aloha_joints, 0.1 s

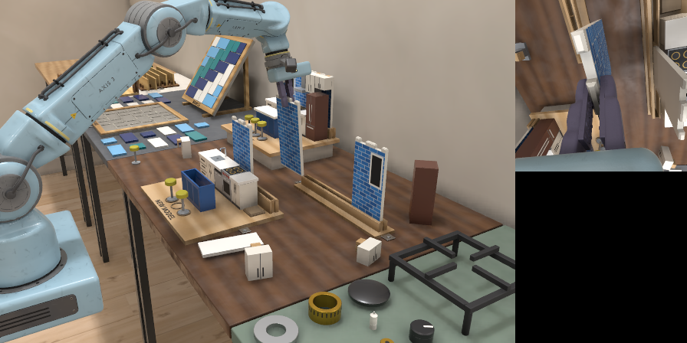R joints -12 50 5 50 -50 97 -100, 717 109 264, 7 -26 -96, -100 0 -8, 8. Torso joints 583. Base. Camera 88 -906 568, 44 82 -38, 88 -48 -2
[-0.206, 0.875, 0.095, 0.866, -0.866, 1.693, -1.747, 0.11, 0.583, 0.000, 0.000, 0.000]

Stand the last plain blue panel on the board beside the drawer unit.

[-0.272, 0.862, 0.094, 0.875, -0.872, 1.739, -1.711, 0.08, 0.583, 0.000, 0.000, 0.000]
